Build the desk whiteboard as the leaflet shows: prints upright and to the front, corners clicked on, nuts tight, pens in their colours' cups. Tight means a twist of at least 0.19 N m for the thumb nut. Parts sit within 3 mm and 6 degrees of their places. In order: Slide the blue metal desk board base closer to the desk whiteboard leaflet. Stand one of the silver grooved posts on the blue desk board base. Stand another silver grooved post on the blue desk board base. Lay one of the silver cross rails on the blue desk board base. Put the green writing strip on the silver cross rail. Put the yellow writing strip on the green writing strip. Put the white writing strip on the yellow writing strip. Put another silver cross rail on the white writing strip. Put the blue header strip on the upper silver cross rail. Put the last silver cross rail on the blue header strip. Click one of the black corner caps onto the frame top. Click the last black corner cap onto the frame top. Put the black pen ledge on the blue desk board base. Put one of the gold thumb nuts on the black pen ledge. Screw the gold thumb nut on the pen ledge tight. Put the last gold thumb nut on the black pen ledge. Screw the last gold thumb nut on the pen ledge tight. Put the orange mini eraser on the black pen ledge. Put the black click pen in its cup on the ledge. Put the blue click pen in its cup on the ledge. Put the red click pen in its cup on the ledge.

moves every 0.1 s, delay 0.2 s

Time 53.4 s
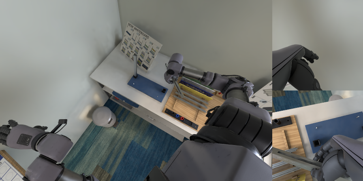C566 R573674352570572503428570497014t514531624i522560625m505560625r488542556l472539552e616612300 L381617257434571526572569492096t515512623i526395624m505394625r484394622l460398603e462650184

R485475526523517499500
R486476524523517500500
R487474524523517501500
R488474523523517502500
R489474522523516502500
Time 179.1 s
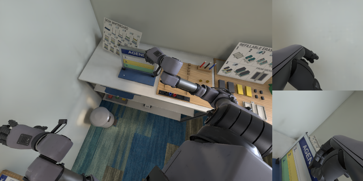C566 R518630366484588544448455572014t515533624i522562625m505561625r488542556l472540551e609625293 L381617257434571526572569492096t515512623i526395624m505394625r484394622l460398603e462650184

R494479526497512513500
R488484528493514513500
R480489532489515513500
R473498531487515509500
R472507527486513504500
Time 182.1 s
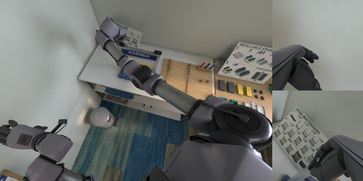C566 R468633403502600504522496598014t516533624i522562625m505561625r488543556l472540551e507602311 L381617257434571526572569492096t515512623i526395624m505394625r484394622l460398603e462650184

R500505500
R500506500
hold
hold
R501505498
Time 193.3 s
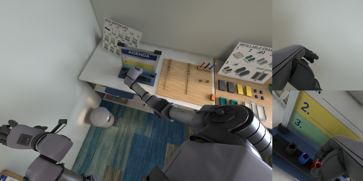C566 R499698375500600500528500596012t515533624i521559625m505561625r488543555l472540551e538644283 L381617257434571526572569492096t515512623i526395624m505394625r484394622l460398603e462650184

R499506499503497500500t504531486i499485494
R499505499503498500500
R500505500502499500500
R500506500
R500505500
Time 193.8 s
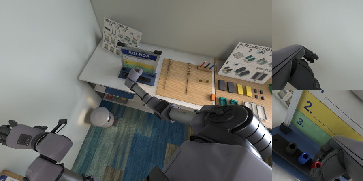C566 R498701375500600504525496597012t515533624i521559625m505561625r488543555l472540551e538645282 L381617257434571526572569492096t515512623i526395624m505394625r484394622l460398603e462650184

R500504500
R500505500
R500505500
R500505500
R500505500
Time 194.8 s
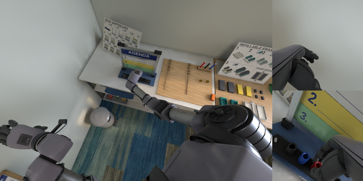C566 R498706375500600504524496597012t515533624i521559625m505561625r488543555l472540551e538644282 L381617257434571526572569492096t515512623i526395624m505394625r484394622l460398603e462650184

Rt501510497i500495498m500494497
Rt500499500i500501500m500500501
Rm500501500
Ri500501500m500501500
Rt500500499
Rt500498500i500502500m500502500
Rt500495500i501507500m500506500r500499502l500499502
Rt500495501i501508500r500499505l500499504
Rt500497500i500505500m500503499r500499506l500498506
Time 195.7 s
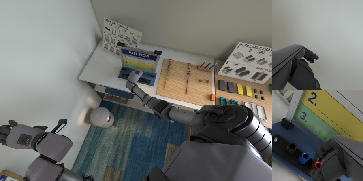C566 R498706375500600504525496597018t515530624i522561625m505563626r488543555l472540551e538644282 L381617257434571526572569492096t515512623i526395624m505394625r484394622l460398603e462650184

R500499500t500499500r500499505l500498505
R500492500t500498500i500502500m500502500r500499505l500499504
R501484499r500499504l500500503
R506480497501498499500t500497500i500503500m500503500r500499503
R514481494501496498500
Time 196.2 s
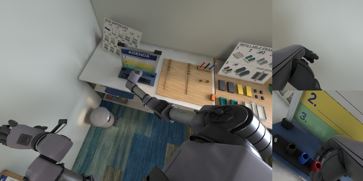C566 R498704375500600504525496597029t515525624i522569625m505569625r489541564l473537558e538645282 L381617257434571526572569492096t515512623i526395624m505394625r484394622l460398603e462650184

R524485490502494497500m500501500
R533487487502493497500
R537490485501493497500
R536493486500494497500
R539495486498495496500
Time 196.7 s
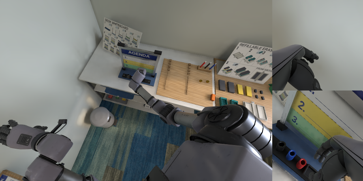C566 R508696371503600507516492598034t515522624i523571625m505571625r489540566l473538559e549649276 L381617257434571526572569492096t515512623i526395624m505394625r484394622l460398603e462650184

R545496485496496496500
R553498485493498495500
R558501486490500495500
R560504490489502495500
R561506494488504494500t500499500i500501500m500501500
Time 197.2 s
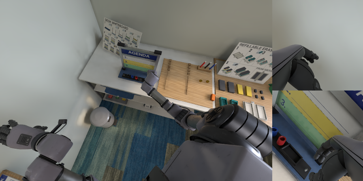C566 R531693363509600503508497600034t515522624i523571625m505571625r489540566l473538559e573650271 L381617257435571526572569492096t515512623i526395624m505394625r484394622l460398603e462650184

R560506500489507494500
R561506505491510495500
R561506509494511495500
R563505511496511495500
R562505512498512496500
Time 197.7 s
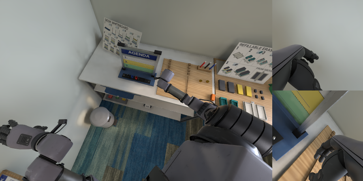C566 R567696360518597481520515597036t515522624i523572625m505572625r489540566l473538559e605634282 L381617257434571526572569492096t515512623i526395624m505394625r484394622l460398603e462650184

R562504513500512497500
R562504512502512497500
R563503512503511498500
R561503509504509500500
R563503508505509501500
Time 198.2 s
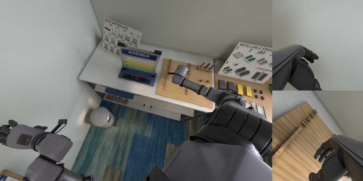C566 R597699366519595476539515591036t515522624i523572625m505572625r489540566l473538559e618620288 L381617257434571526572569492096t515512623i526395624m505394625r484394622l460398603e462650184

R562503505505508501500
R564503503505509502500
R565501500506509503500
R563500498507508504500
R562498496509509505500
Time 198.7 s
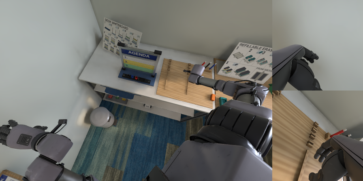C566 R633701370513597481555509583036t515522624i523572625m505572625r489540566l473538559e628602292 L381617257434571526572569492096t515512623i526395624m505394625r484394622l460398603e462650184

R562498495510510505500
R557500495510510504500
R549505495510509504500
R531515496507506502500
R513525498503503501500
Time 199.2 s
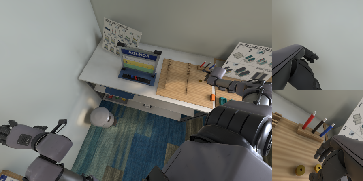C566 R662700369502600494567503574036t515522624i523572625m505572625r489540566l473538559e630600290 L381618257434571526572569492096t515512623i526395624m505394625r484394622l460398603e462650184

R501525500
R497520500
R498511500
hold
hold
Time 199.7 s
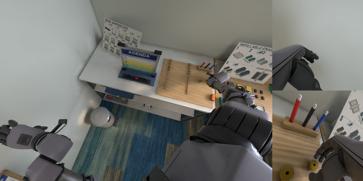C566 R671709368499600500571500570036t515522624i523573625m505572625r489540566l473538559e620616290 L381617257434571526572569492096t515512623i526395624m505394625r484394622l460398603e462650184

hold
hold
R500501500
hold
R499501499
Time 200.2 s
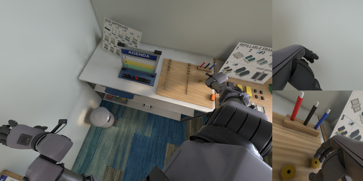C566 R670710368500600500571500570036t515522624i523573625m505572625r489540566l473538559e619618291 L381617257434571526572569492096t515512623i526395624m505394625r484394622l460398603e462650184

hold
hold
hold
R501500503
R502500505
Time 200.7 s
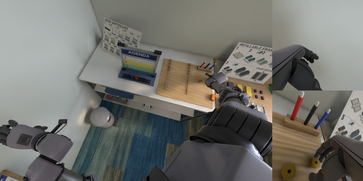C566 R670711368500600500571500570036t515522624i523573625m505572625r489540566l473538559e618618290 L381617257434571526572569492096t515512623i526395624m505394625r484394622l460398603e462650184

R501500506
R501500505t500501500i500499500m500498500
Rt500504500i500495500m500495500
Rt500508500i499492500m500492500
Rt500510500i499490500m500490500
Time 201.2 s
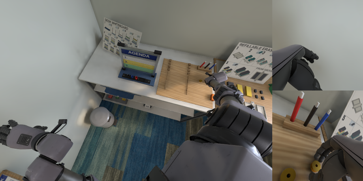C566 R671711370499600500571500570035t515522624i523572625m505571625r489540566l473538559e613620296 L381617257434571526572569492096t515512623i526395624m505394625r484394622l460398603e462650184

Rt500510500m500495500
Rt500499501i500495500m500500499
Rt501512496i500494498m500493497r500500499l500500499
R500500500t503527489i499487495m500485494r500500497l500500497
R500498500t504531487i499486494m500485494
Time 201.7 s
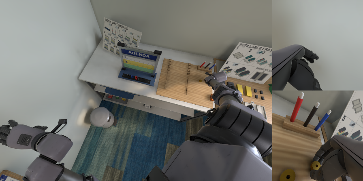C566 R671711370500600500571500570021t515528625i522564626m505565626r489540566l473538559e613620296 L381617257434571526572569492096t515512623i526395624m505394625r484394622l460398603e462650184

R501487501t503526490i499487495m500487494r500500497
R499477501499499499500t504527490i499485495m500484494r500500497l500500498
R488476502496493501500t504530487i499483494m500483492l500500498
R473481504493487503500t505534484i498481493m500481491r500500497l500500498
R457486506489481504500t505537482i498480492m500480490r500501497l500500498
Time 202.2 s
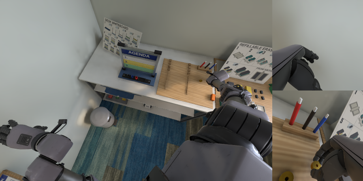C566 R671706370501600500571500571017t515531624i522563625m505563625r489540562l473538556e621614291 L381617257434571526572569492096t515512623i526395624m505394625r484394622l460398603e462650184

R447489506486478505500l500501498
R440491505485477506500r500501498l500501498
R438493504486478506500t506535483r500501498l500501498
R437495501488477506500t506534484i498481493m500481491
R436497498489476505500
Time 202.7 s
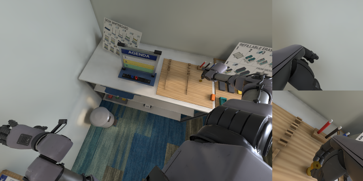C566 R648699372497598480544519588017t514531624i522562625m505563625r488541558l473538553e629595296 L381617257434571526572569492096t515512623i526395624m505394625r484394622l460398603e462650184

R436499494490475505500t505533485i499482493m500482491r500501499l500501499
R437500490492475504500t505532485
R436501487494473504500t505531486i499483493m500482492l500501499
R437503484496472504500m500483492
R438504481499472504500i499483494
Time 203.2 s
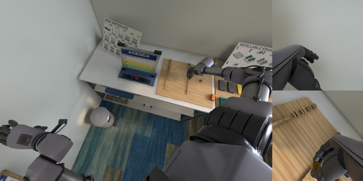C566 R612697368505592461497539592017t514531624i522562625m505563625r488543555l472540551e626592302 L381617257434571526572569492096t515512623i526395624m505394625r484394622l460398603e462650184

R440503481501473504500
R440501481503473505500
R439500482505473505500
R439498483507474506500
R439497486508475508500
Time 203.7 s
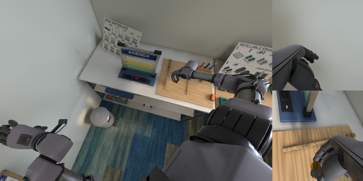C566 R580699359517593468450536579017t515531624i522562625m505563625r488543555l472540551e624606295 L381617257434571526572569492096t515512623i526395624m505394625r484394622l460398603e462650184

R441496491508475509500
R443496496509476509500
R446498504508478510500
R455501511506482509500
R463504517505487508500
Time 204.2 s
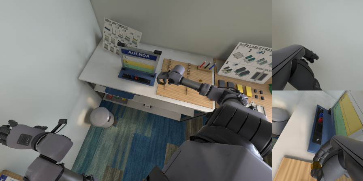C566 R549697354513599491415516551017t515531624i522562625m505563625r488543555l472540551e613625288 L381617257434571526571569492096t515512623i526395624m505394625r484394622l460398603e462650184

R469506519504491507500
R474508520503493506500
R480507519502496504500
R489504512501498502500
Rt505530487
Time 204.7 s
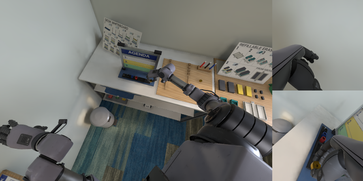C566 R530700364501600499406501533017t515531624i522562625m505563625r488543555l472540551e595635292 L381617257434571526571569492096t515512623i526395624m505394625r484394622l460398603e462650184

hold
R501500500
hold
R500502500
R501505499501500501500
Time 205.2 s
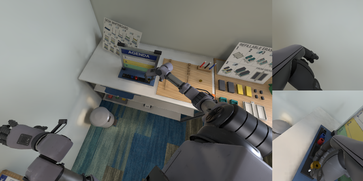C566 R528701366500600500405500532017t515531624i522562625m505563625r488543555l472540551e593636293 L381617257434571526572569492096t515512623i526395624m505394625r484394622l460398603e462650184

R502506499
R502506499501500501500
R500505500
R500505499
R500505500
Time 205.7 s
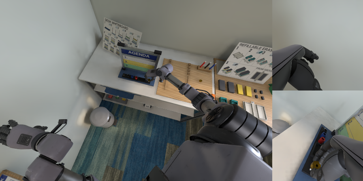C566 R529703366499600501405499532017t515531624i522562625m505563625r488543555l472540551e593636292 L381617257434571526572569492096t515512623i526395624m505394625r484394622l460398603e462650184

R500506500
R500505500
R500505500
hold
R500499500
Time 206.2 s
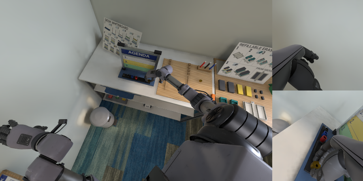C566 R529706366499600501405498532017t515531624i522562625m505562625r488543555l472540551e591637291 L381617257434571526572569492096t515512623i526395624m505394625r484394622l460398603e462650184

hold
hold
hold
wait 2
R500500501499521499500t502521493i499489496m500490496
R499501502499542499500t500505499i500497499m500497499
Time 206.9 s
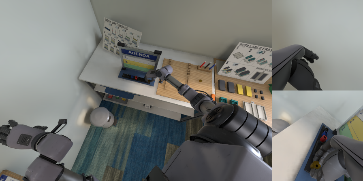C566 R529706366499600501405498532017t516530624i522562625m505562625r488543555l472540551e591637291 L381617257434571526572569492096t515512623i526395624m505394625r484394622l460398603e462650184

R499500502499551499500t499500500i500499500m500499500
R500500502500553500500t500501500m500499500
R500501501501555500500i500499500m500499500r500498505l500499504
R500501500501558499500t501508499i500497499r500497510l501498508
R500501500501561499500t501513497i500495498m500497498r500498507l500498506
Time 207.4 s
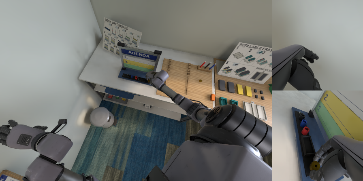C566 R529706366499600499463501593021t515527625i522563626m505562625r488542556l472540551e583646277 L381617257434571526572569492096t515512623i526395624m505394625r484394622l460398603e462650184

R500500501501561499500t502515496i499493498m500495498r500501500l500500501
R500500501501561499500r500500497l500500498
R500500501500562499500t503515496i499493498m500495498r500500497
R500500501500563499500r500501497l500500498
R500500501500561498500r500501497l500501498
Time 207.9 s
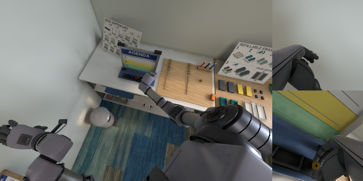C566 R529706366499600500558501581018t514529624i522563625m505562625r489541561l473538555e562650275 L381617257434571526571569492096t515512623i526395624m505394625r484394622l460398603e462650184

R500499500499553498500l500501498
R500499500499537499500r500501498l500501498
R500499500499518499500t502509498i500496499m500497499l500500499
R500499500500507500500t500501500i500499500m500499500r500500501l500500501
R500500501500493500500t500499500i500500499m500500499
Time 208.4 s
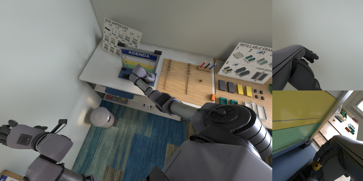C566 R529706366500600500600500507018t514529624i522563625m505562625r488542557l472539553e540641292 L381617257434571526571569492096t515512623i526395624m505394625r484394622l460398603e462650184

R500500501500469500500t500499500i500500499m500500499
R500501500499449500500t500499500i500501500m500501500
R500501499500440500500t500499500
R500500500501440500500t500496500i500504501m500504500
R500500500501438500500t501495500i501506500m500506500r500499503l500499502
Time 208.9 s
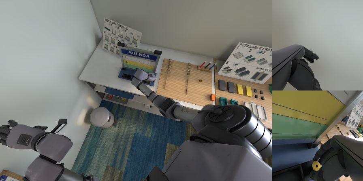C566 R529706366500600499585501553023t514526625i522564625m505564625r488542558l473539554e547645285 L381617257434571526572569492096t515512623i526395624m505394625r484394622l460398603e462650184

R500500500500439500500m500506500r500499505l500499504
R500500500500438501500t501499500r500499505l500499504
R500499500500439501500r500499504l500499503
R500499500500442501500r500500503
R500499500500445502500t500504500i500498500m500498500l500500501
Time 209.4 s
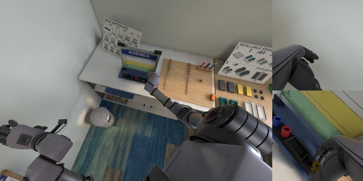C566 R529707366502600500479501598033t515522625i523570625m505571625r489540564l473538558e578648275 L381617257435571526572569492096t515512623i526395624m505394625r484394622l460398603e462650184

R500499501499448502500t500507500i500495500m500495500l500500501
R500499501499448501500r500500501
R499498501499461502500t500506500i500495500m500495500
R499498500499476502500t500502499
R500500500499488501500t501512497i500496499m500496499r500500499l500500499
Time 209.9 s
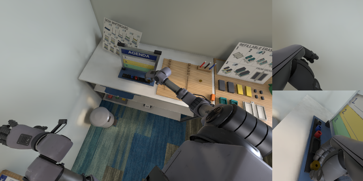C566 R529706366501600501410500543024t515527625i522565625m505566625r489540566l473537559e590639289 L381617257434571526572569492096t515512623i526395624m505394625r484394622l460398603e462650184

Rt502520493i499492497m500493496r500500497l500500497
R499500501499514500500t502524492i499491497m500492496
R499499501499535500500t502524491i499490496m500492496r500500497
R499499501500548501500t502525490i499488496r500500497l500500498
R499499502501553501500m500491496l500500498
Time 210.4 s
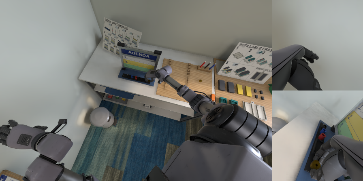C566 R529707366501600499415501553018t515531624i522564625m505563624r489540563l473537557e590640287 L381618257434571526572569492096t515512623i526395624m505394625r484394622l460398603e462650184

R499499502501555500500t503525490r500500497l500500498
R499499502501557499500l500501498
R499499503501560499500t503524491r500501497l500501498
R500499503501562499500
R500499503501562499500t503523492i499489497m500492497r500501498l500501498
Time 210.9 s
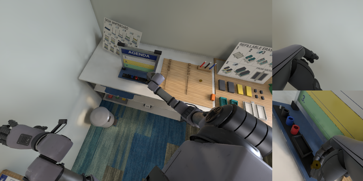C566 R529707366500600499488501599017t515531624i522564625m505563624r489541559l473538554e580648275 L381617257434571526572569492096t515512623i526395624m505394625r484394622l460398603e462650184

R501499502501562499500
R501499502501562499500t503522492i499491497m500493497r500501498
R501499502500563499500t504521493m500493498l500501499
R501499501500559499500t504520493i499492497m500494498r500501499
R501498500500541498500
